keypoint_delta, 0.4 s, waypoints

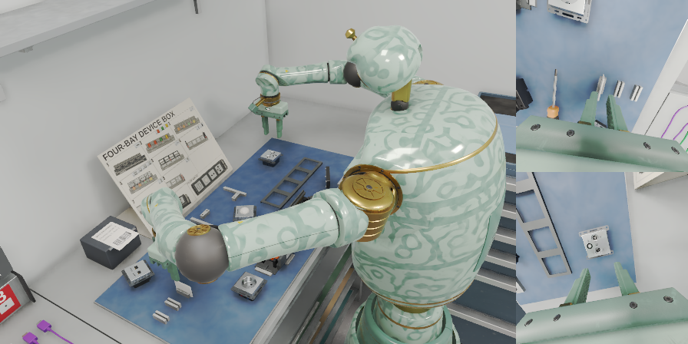R -6 787 1399, 0 100 1, -85 0 53, 44. L -261 814 772, 0 100 0, -51 0 -86, 18. Base. Camera 904, -4 56 83, 100 8 0

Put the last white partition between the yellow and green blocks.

R500500500 L500550502500500499501500499 B500500500
